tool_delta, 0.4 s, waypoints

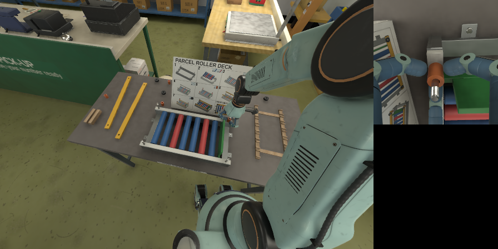R 229 583 360, 0 100 1, -71 0 -71, 23, tips 0 -20 132, 18 9 132, -16 9 132. Base. Head 1 60. Camera 645, 0 87 50, 100 0 0

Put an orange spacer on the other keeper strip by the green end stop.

R500500496500500501506t500498500i502502500m496502500 B500499500 E499500
